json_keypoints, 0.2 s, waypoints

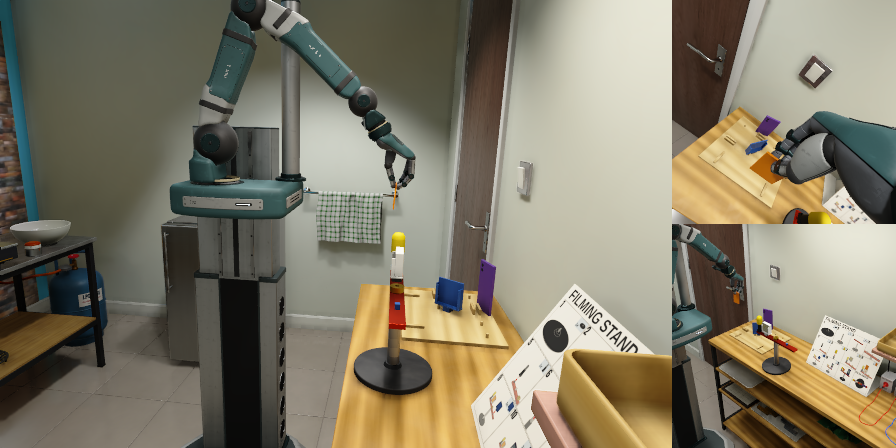R -25 478 378, -10 -8 -99, 2 100 -8, 0, tips 15 40 124, 24 53 125, 6 53 125. Base. Camera 1130 456 511, -97 -12 -21, -13 99 2
{"arm": {"points": [-12.6, 487.4, 496.7, -25.0, 468.3, 378.4, -24.6, 488.2, 376.8], "thumb": [14.9, 40.2, 124.0], "index": [24.1, 52.7, 125.1], "middle": [6.0, 53.2, 125.0]}, "base": [0.0, 0.0, 0.000]}

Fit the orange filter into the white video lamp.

{"arm": {"points": [-11.8, 487.3, 496.6, -24.4, 468.0, 378.4, -24.1, 488.5, 376.8], "thumb": [17.1, 57.6, 117.1], "index": [21.4, 45.0, 122.1], "middle": [5.4, 44.4, 120.3]}, "base": [58.3, 0.0, 0.001]}
